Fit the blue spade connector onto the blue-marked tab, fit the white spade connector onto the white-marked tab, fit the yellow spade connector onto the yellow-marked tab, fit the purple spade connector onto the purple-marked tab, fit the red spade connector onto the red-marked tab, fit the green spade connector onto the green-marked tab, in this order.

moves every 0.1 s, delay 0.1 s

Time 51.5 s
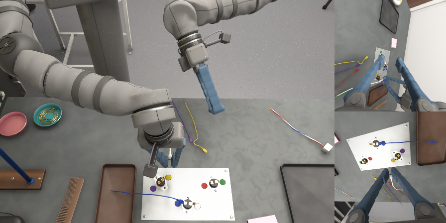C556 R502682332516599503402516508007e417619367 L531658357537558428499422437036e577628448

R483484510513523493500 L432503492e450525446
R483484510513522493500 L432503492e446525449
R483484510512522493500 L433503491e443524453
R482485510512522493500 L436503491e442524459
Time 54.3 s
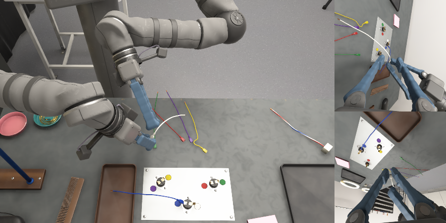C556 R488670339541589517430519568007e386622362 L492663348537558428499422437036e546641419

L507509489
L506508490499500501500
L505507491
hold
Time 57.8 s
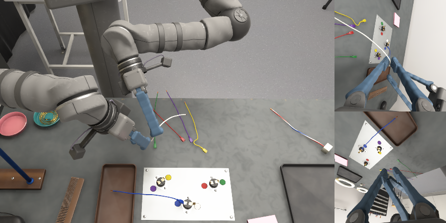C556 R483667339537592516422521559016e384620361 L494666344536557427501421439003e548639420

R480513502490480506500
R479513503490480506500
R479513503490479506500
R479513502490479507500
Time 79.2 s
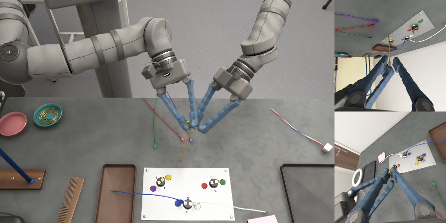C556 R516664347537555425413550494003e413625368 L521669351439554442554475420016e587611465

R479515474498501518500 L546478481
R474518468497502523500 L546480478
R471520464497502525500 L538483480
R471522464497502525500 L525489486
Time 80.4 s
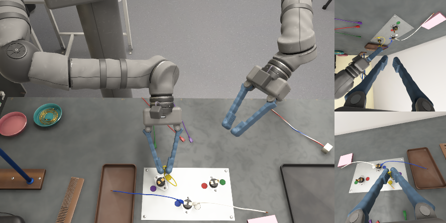C556 R499686325504561421400500496003e416625369 L540661343439554442554475420016e587611463

R500507500
hold
hold
hold
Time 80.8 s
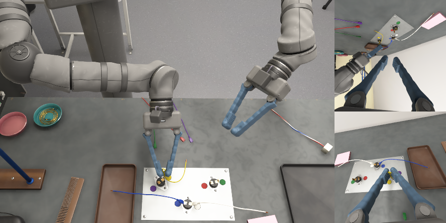C556 R498689325504561421400500496003e416626369 L540661343439554442554475420016e587611463

R500500499500501500500
R500501497
R500502497
hold
R500502500
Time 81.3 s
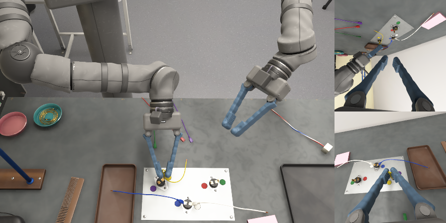C556 R498689324503561421400500497003e416626369 L540661343439554442554475420016e587611463

R500502500
R500503500
R500504500
R500506501
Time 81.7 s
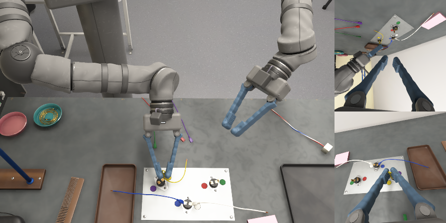C556 R498690324503561421400500497003e416627369 L540661343439554442554475420016e587611463

R500507501
R500510501
R500513502
R500516502
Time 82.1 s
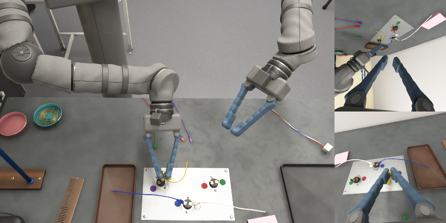C556 R498691324503561421400500496003e416627370 L540660343439554442554475420016e587611463

R500518502
R500517502
hold
hold
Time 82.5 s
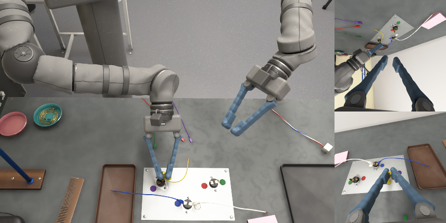C556 R498692324503560420400500497003e417628370 L540660343439554442554475420016e587611463

hold
R500514502
hold
R500510502
R500505501
R500502500
R500500500
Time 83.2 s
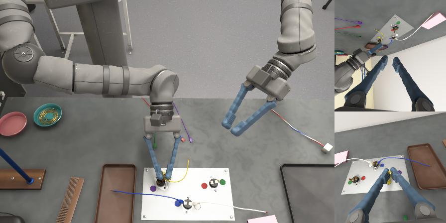C556 R498692324503560420400500497003e417628370 L540660343439554442554475420016e587611463

R500499500
R500498500
L500500500
hold
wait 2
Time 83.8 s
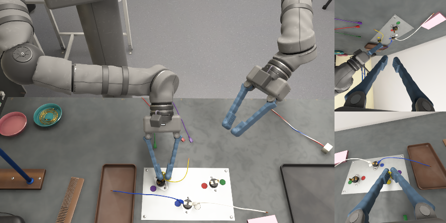C556 R498692324503562421400500496003e416628370 L540661343439554442554475420016e587611463

R500497500
R500496500
hold
hold
R500496500499500500510
R500496500499500500509
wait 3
R500502502
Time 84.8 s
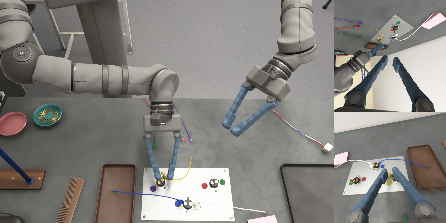C556 R498691324503561421400500496015e416628370 L540660343439554442554475420016e587611463

R500501501
R500499504
R500495508
R499487514
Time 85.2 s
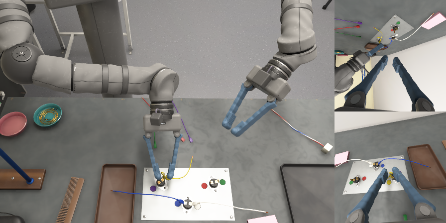C556 R498691324503561421400500496015e416628370 L540661343439554442554475420016e587611463

R499479519e499492497
R499475520
R499475519
R499482513
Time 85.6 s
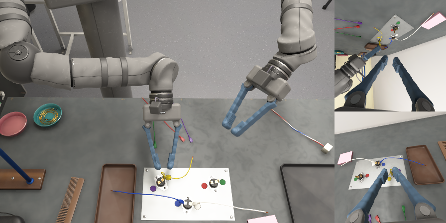C556 R498685330503561421400500496015e416626369 L540661343439554442554475420016e587611463

hold
hold
hold
hold
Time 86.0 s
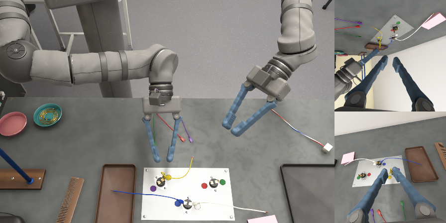C556 R498681332503561421400500496015e416625368 L540661343439554442554475420016e587611463

hold
R500500500
hold
R500501500
R500502500
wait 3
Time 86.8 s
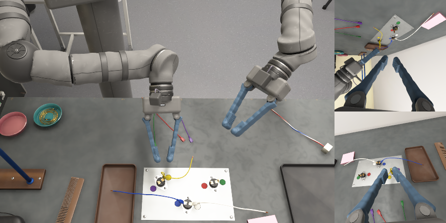C556 R498682332503561421400500496015e416625369 L540661343439554442554475420016e587611463

hold
R498497501499498499521 L499502501500502498500
R496494502498494498500 L498504502499505496500e499496494
R493488502496489496500 L495507503499510491500e498495490
R490483503494484494500 L493509504499515488500
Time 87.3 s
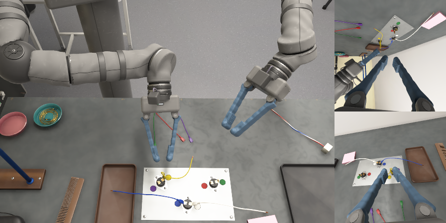C556 R497681332506560420400501494024e414625368 L540661343439555443552473419016e587611463

R487478504493481493500 L491512506499518485500
R486477506492479493500 L490513506499519483500
R485476506492478492500 L491513507499519483500
R486476507492478492500 L491513507499520482500
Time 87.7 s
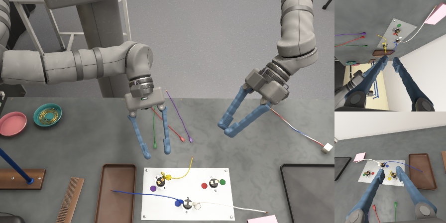C556 R494675334525553419404507474036e402621363 L537664345439563453532465412016e586610458

R485476507492477492500 L491514507499520482500
R485475507492477492500 L491513506499520482500
R485476507492477492500 L492514506499520482500
R485475508492477492500e444476500 L491513506499520483500e493492481
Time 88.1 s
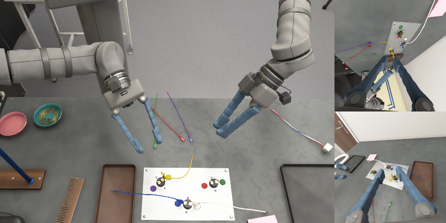C556 R489667336548543424413511452036e385615360 L534669347443574464506460408016e584609453

R486476508492478492500e446477503 L492513506498520483500
R486477508492478492500e448480505 L491513506498520483500
R488481507493482493500 L492513506498520482500
R490485506495486495500 L492513506499520482500
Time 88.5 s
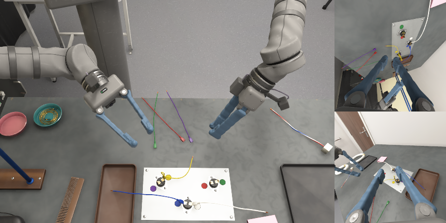C556 R485660338568532434428513432036e368608361 L532673349450583474479460411016e582607447

R494491504497491497500 L492513506499519482500
L492512506499519482500
L492513506499520482500
L492513505499520482500
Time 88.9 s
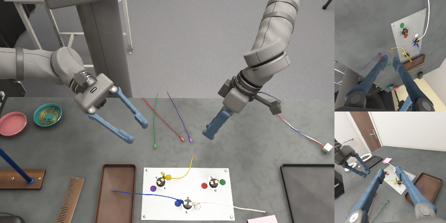C556 R483657339575527440435513425036e360605362 L529677351462591482454465418016e579605442

L492513505499520483500
L492512505498520483500
L493512505498519483500
L492512505498520482500
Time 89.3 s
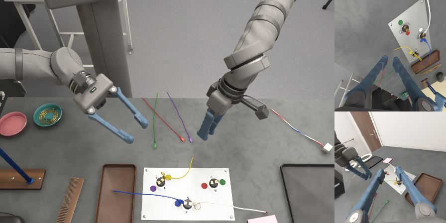C556 R483657339575527440435512425036e359605362 L527681353476596487433474431016e576604437

L493513505499520482500e489494483
L492514505499520482500
L491518506499519483500
L488523507498518484500
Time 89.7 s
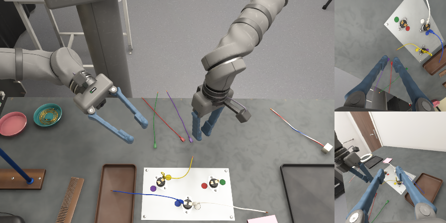C556 R483657339575527440435513425036e359605362 L525685354492599488416487447016e573603432

L489525507499514487500
L490523506499511490500
L494516503
L496509502
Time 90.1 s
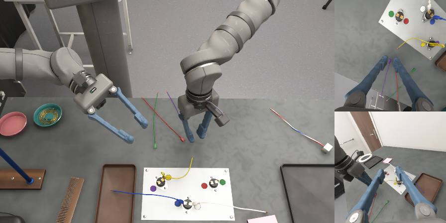C556 R483657339575527440435513425036e359605362 L521692356504599487408499461016e569604428

hold
hold
hold
L500505500500501500500
L499510499
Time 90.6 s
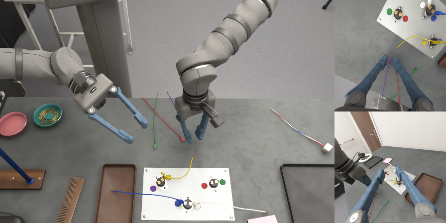C556 R483657339575527440435513425036e359605362 L521693356505599487407500463016e569605427

L499517499500502499500
L499520498500502499500
L500521499
L500519499
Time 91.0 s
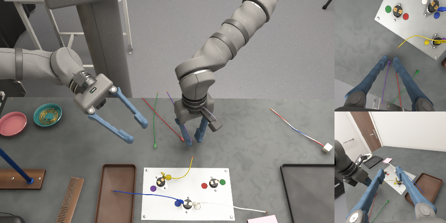C556 R483657339575527440435513425036e359605362 L520698356505599487407501464016e568608426

L500515500
L500511500
hold
hold
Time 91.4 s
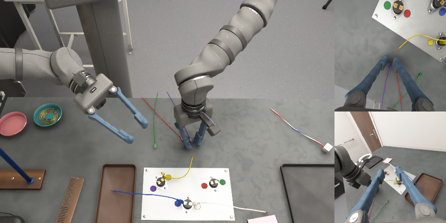C556 R483657339575527440435513425036e359605362 L520702356506599487406501465016e567611426

hold
L500504500500500500492
L500504500500500500492
L500504500500500500492
hold
L501504500500500500490
